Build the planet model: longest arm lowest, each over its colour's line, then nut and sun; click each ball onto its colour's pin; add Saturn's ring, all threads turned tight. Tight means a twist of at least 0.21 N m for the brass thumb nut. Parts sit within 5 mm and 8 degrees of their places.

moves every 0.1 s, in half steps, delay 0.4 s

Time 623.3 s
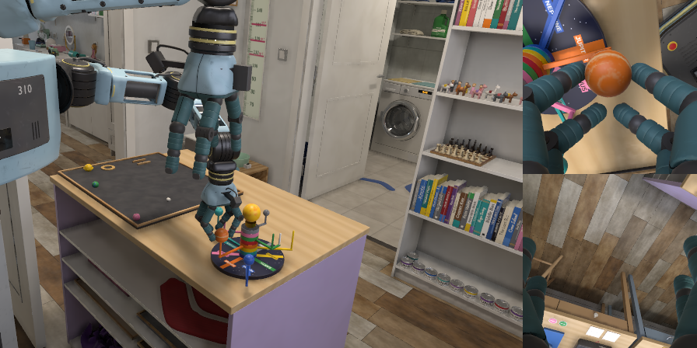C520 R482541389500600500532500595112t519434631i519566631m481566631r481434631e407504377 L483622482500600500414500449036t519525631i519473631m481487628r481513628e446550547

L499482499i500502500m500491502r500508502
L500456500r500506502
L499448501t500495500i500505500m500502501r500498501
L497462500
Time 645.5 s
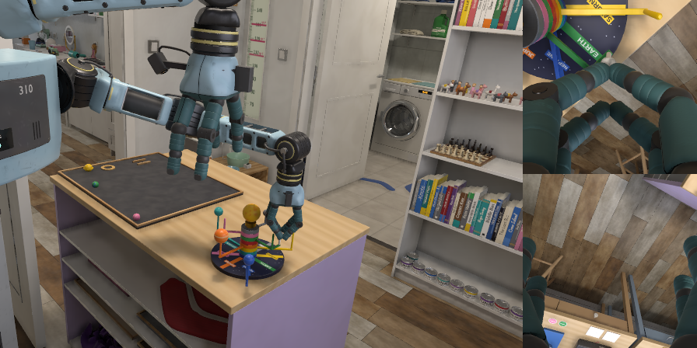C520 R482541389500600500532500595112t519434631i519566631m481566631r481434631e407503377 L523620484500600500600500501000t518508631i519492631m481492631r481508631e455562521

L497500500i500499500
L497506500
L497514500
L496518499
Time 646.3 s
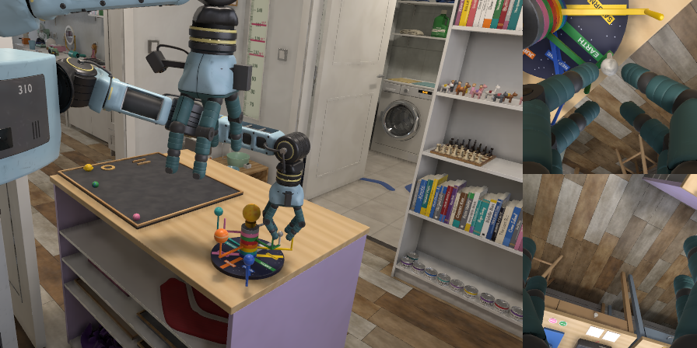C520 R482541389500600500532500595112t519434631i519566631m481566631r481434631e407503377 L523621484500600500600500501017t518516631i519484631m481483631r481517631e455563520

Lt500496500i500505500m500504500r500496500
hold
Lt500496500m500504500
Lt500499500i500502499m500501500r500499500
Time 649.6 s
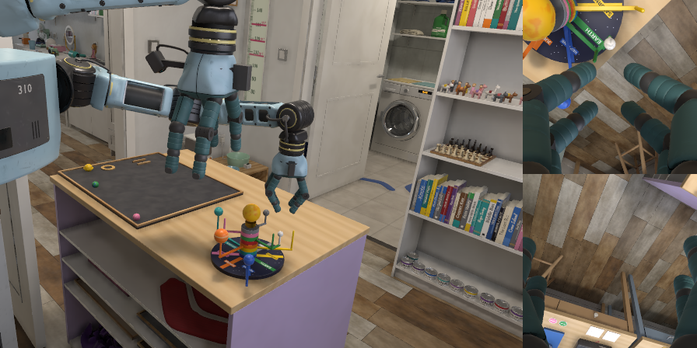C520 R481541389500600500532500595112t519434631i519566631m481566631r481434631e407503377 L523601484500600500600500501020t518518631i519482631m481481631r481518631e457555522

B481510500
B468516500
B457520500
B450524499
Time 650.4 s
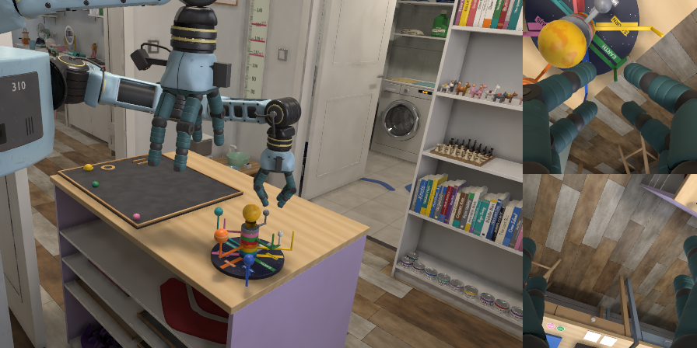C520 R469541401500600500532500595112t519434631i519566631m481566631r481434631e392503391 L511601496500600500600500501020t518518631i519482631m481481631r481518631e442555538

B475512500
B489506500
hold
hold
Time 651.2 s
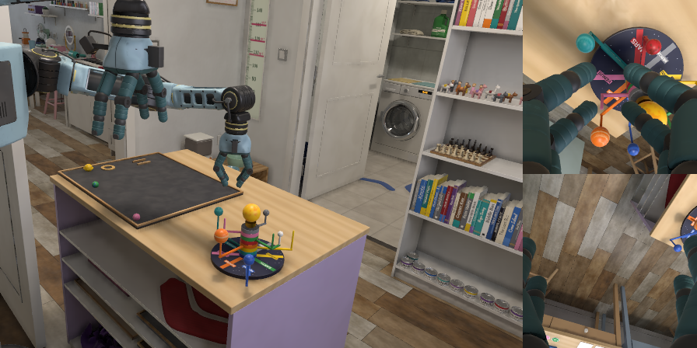C520 R449541421500600500532500595112t519434631i519566631m481566631r481434631e375504410 L490601516500600500600500500020t518518631i519482631m481481631r481518631e425555554

hold
hold
hold
hold
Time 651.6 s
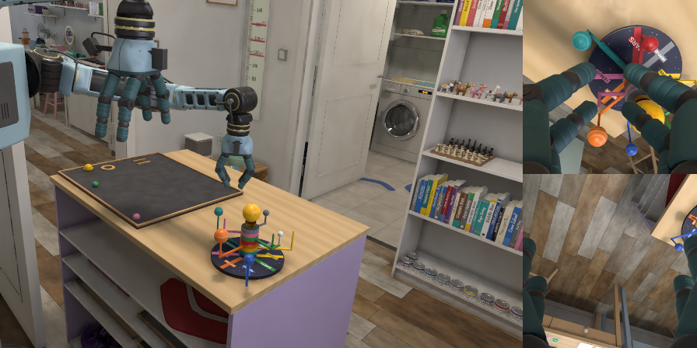C520 R449541421500600500532500595112t519434631i519566631m481566631r481434631e375503409 L490601516500600500600500500020t518518631i519482631m481481631r481518631e424555555

hold
L465510541500470500500t500506500i500494500m500494500r500506500
L436522580500442500500
L411530608500422500500
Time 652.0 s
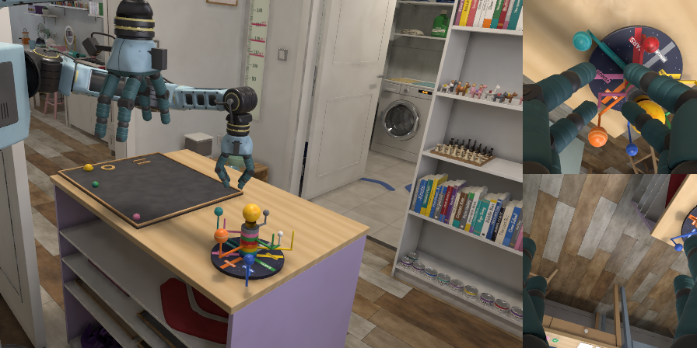C520 R449541421500600500532500595112t519434631i519566631m481566631r481434631e375503410 L491602516500600500600500500020t518518631i519482631m481481631r481518631e424555555

L401530613500420500500
L394530609500420500500
L391530600499422501500
L388530595500424503500
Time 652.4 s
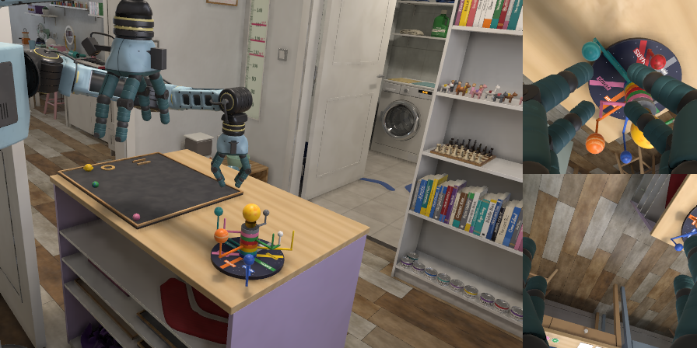C520 R449541420500600500532500595112t519434631i519566631m481566631r481434631e375503409 L484604524500600500598499522030t518523631i519477631m481477631r481523631e418558570

L385530592500424503500
L382528592500426503500
L379528589499428501500
L376530583499430501500
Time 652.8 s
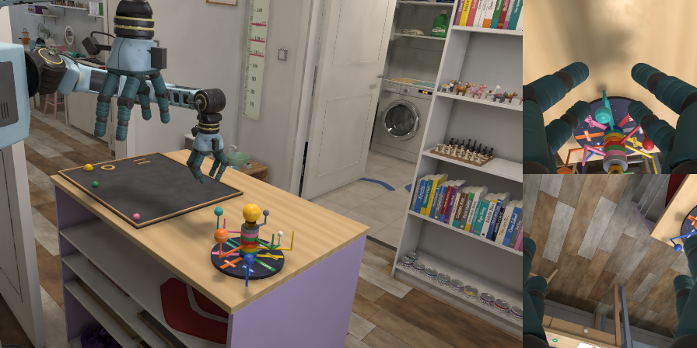C520 R449541421500600500532500595112t519434631i519566631m481566631r481434631e375504410 L463611546501600500571499570032t518524631i519476631m481475631r481524631e400555592

L372530579500432503500e404400521
L371530575500434503500e404408510
L371530575499434501500
L371530572499436501500
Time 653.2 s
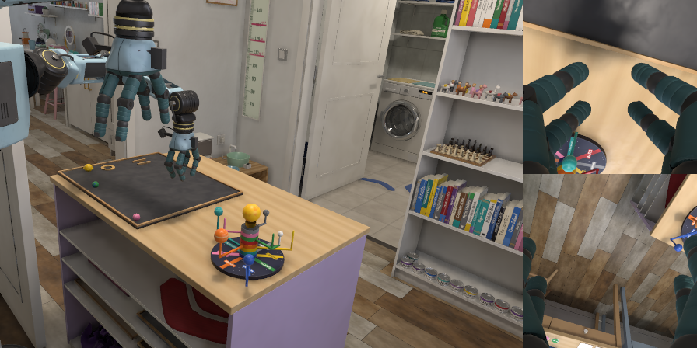C520 R449541421500600500532500595112t519434631i519566631m481566631r481434631e375504410 L445616561502600500538499592032t518524631i519476631m481475631r481524631e381537603

L368530569499438501500
L366530565500440503500
L366530562500440503500e439452477
L368532561500442503500
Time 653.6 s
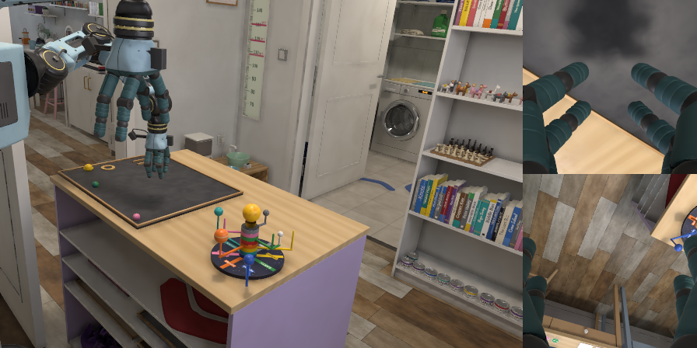C520 R449541421500600500532500595112t519434631i519566631m481566631r481434631e375504410 L423622575501600500497500600032t518524631i519476631m481475631r481524631e364521603

L368532558500442500500
L366532557500444500500
L372530551501448501500
L410520535501466501500
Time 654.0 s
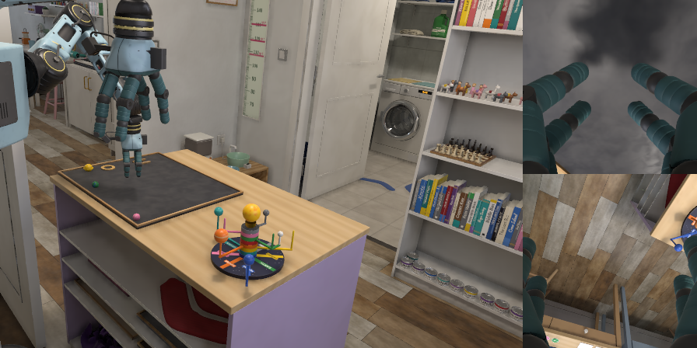C520 R449541421500600500532500595112t519434631i519566631m481566631r481434631e375504410 L399628587501600500460500592032t518524631i519476631m481475631r481524631e352511599

L456508516501484501500
hold
hold
L499498499
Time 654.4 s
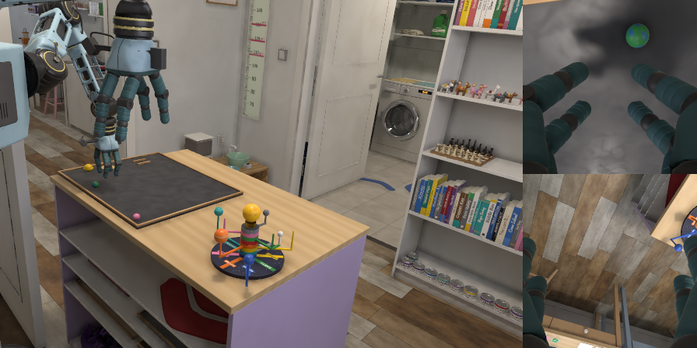C520 R449541421500600500532500595112t519434631i519566631m481566631r481434631e375504410 L376634597501600500432501573032t518524631i519476631m481475631r481524631e347507596

hold
hold
L499532499
L500560497
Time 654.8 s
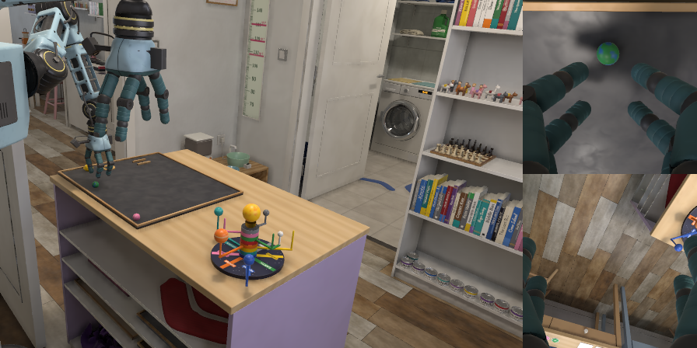C520 R449541421500600500532500595112t519434631i519566631m481566631r481434631e375504410 L373634598501600500429500570032t518524631i519476631m481475631r481524631e346507596

L501562496
L500540497
L497518497
L497506497500500500500
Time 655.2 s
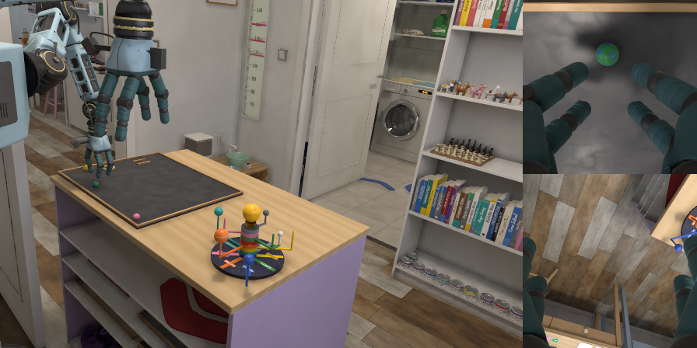C520 R449541421500600500532500595112t519434631i519566631m481566631r481434631e375504410 L373637598501600500429500570032t518524631i519476631m481475631r481524631e347512599

hold
hold
hold
Lt500494500i500507500m500506500r500494500
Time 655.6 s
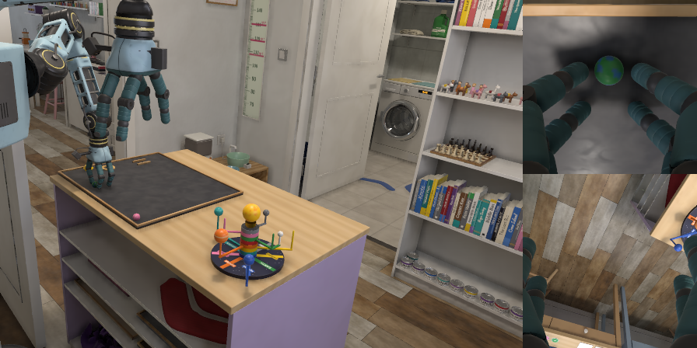C520 R449541421500600500532500595112t519434631i519566631m481566631r481434631e375504410 L373645598500600500429500570032t518524631i519476631m481475631r481524631e348517601

Lt500497500i500503500m500502500r500498500
Lt500495499i500508498m500507498r500492498
Lt500492497i500513495m500512496r500487496
Lt500491497i500514495m500514496r500486496
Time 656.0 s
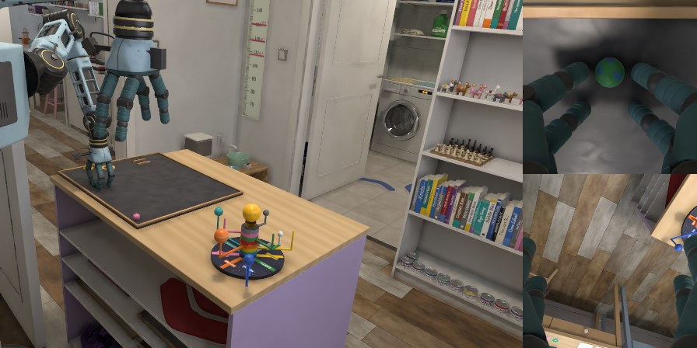C520 R449541421500600500532500595112t519434631i519566631m481566631r481434631e375504410 L373645598500600500429500570032t518524631i519476631m481475631r481524631e348517601

hold
Lt500493498i500511497
Lt500492498i500512497m500503499r500497499
L497492500
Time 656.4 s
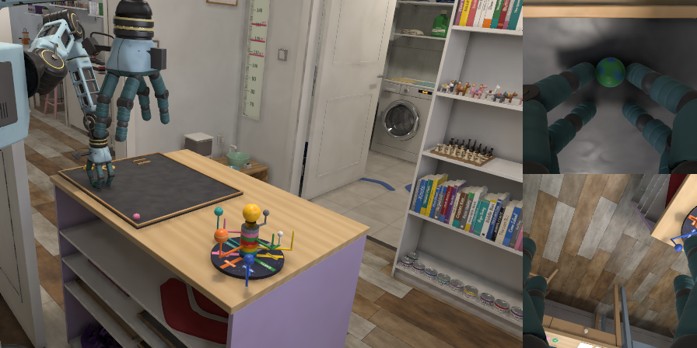C520 R449541421500600500532500595112t519434631i519566631m481566631r481434631e375504410 L373645598500600500429500570018t518518630i519483630m481487628r481512628e348517601

L497454500i500512496
L499418499
L497428497
L499460496
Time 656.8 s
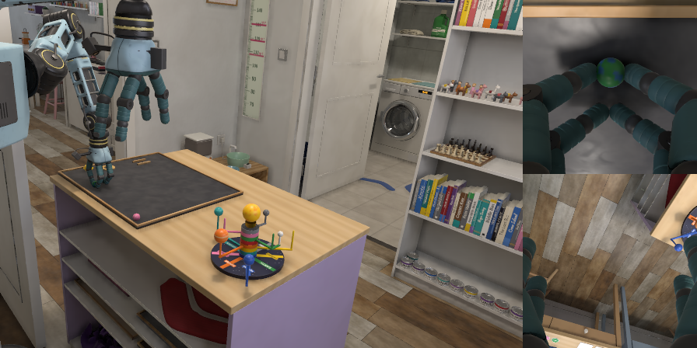C520 R449541421500600500532500595112t519434631i519566631m481566631r481434631e375504410 L373645598500600500429500570017t518517630i519483630m481492627r481507627e348517601

hold
hold
hold
hold
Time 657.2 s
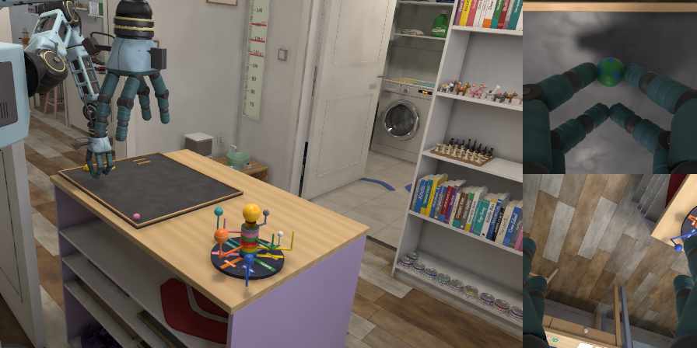C520 R449541420500600500532500595112t519434631i519566631m481566631r481434631e375504410 L373633598500600500429500570017t518517630i519483631m481492627r481507627e347506596

hold
hold
B505498500
L497500500 B513493500
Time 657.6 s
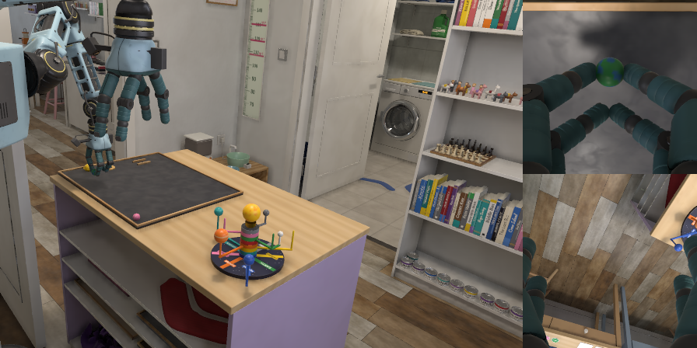C520 R449541421500600500532500595112t519434631i519566631m481566631r481434631e375504410 L373633598500600500429500570017t518517630i519483631m481492627r481507627e347506595

B523488500
B532485500
B541481500
B547477501
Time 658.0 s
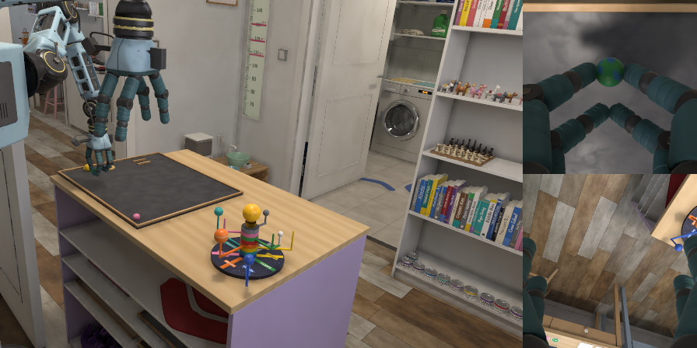C520 R449541420500600500532500595112t519434631i519566631m481566631r481434631e377504408 L374633597501600500429501570017t518517630i519483631m481492627r481507627e349506593

B552475501
Lt500494498i500513495 B555474500
B557472500
B557472501
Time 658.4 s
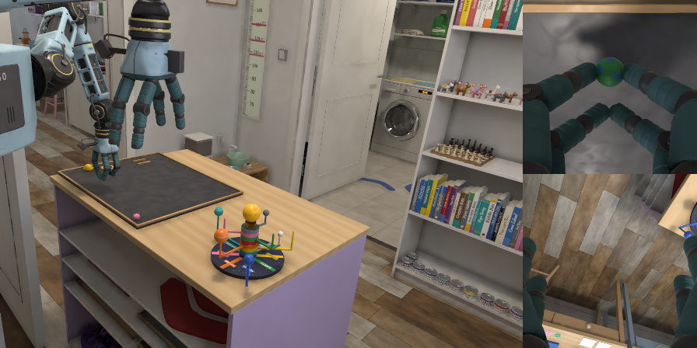C520 R461541408500600500532500595112t519434631i519566631m481566631r481434631e390504395 L386633585501600500429500570017t518517630i519483631m481492627r481507627e362506580

B556473501
B553474500
B549476500
B543480500
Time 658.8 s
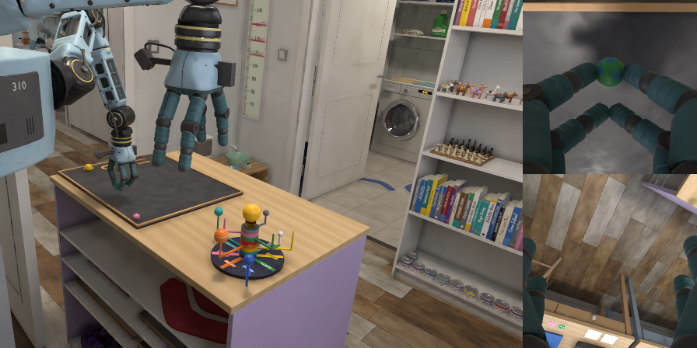C520 R481541389500600500532500595112t519434631i519566631m481566631r481434631e410504376 L405633566500600500429500570017t518517630i519483631m481492627r481507627e382506561

B536483500
B527487500
B518491500
B509496500
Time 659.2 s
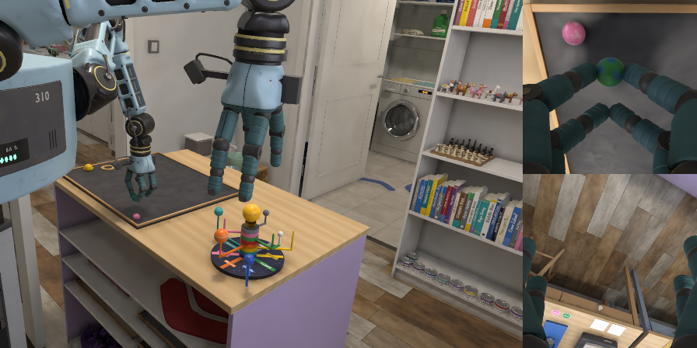C520 R500541371500600500532500595112t519434631i519566631m481566631r481434631e427504359 L423633548500600500429500570017t518517630i519483631m481492627r481507627e399506544

hold
hold
hold
hold
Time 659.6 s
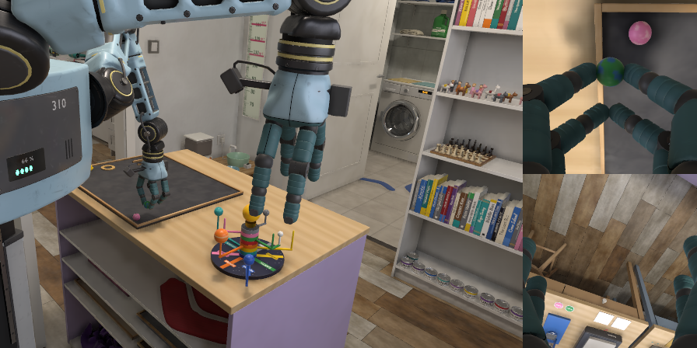C520 R508541363500600500532500595112t519434631i519566631m481566631r481434631e434503352 L432633540500600500429500570017t518517630i519483631m481492627r481507627e406506537

hold
hold
hold
hold
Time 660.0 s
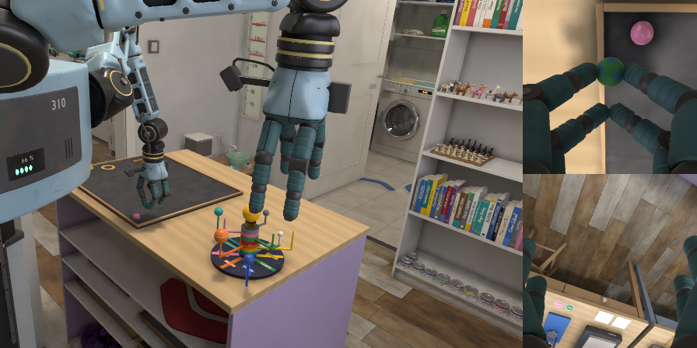C520 R508541364500600500532500595112t519434631i519566631m481566631r481434631e434504352 L431633541500600500429500570017t518517630i519483631m481492627r481507627e406506538

L546486484500530500500
L599470468500558500500
L631456452500578500500
L634446449500584500500
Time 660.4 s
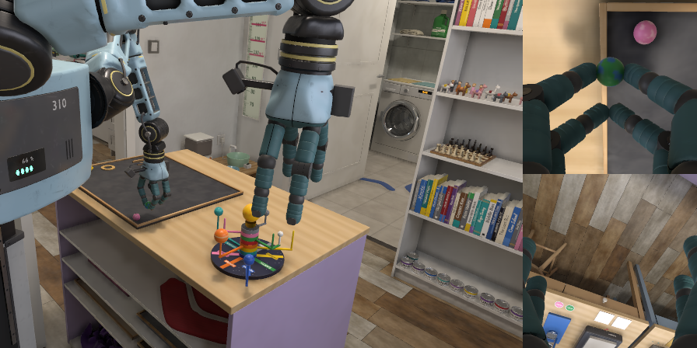C520 R508541364500600500532500595112t519434631i519566631m481566631r481434631e434504352 L432633540500600500429500570017t518517630i519483631m481492627r481507627e406506538

L628438446499586499500e521518512
L622430443499586499500e520526517
L618426439500586497500
L614424435500588497500
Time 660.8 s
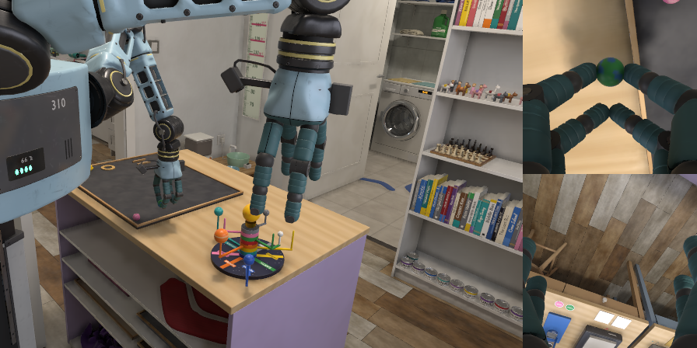C520 R508541363500600500532500595112t519434631i519566631m481566631r481434631e434504352 L452627534499600500464500593017t518517630i519483631m481492627r481507627e412506539

L612424428499592499500
L611426424499594499500
L608432418499596499500
L601442414499598499500
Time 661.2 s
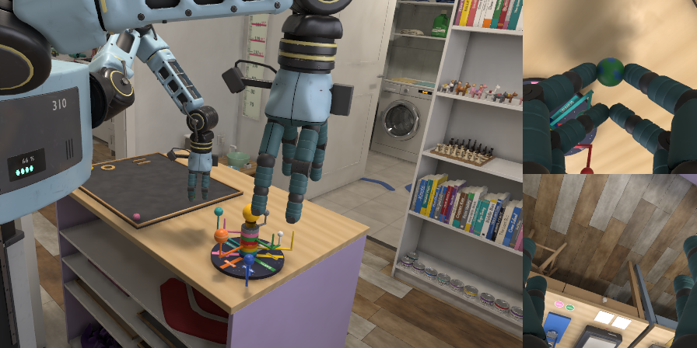C520 R508541364500600500532500595112t519434631i519566631m481566631r481434631e434504352 L471615524500600500510500599017t518517630i519483631m481492627r481507627e417511542

L592460408499600499500
L585480404499600499500
L578506400500598497500
L571530396500598497500e604654445
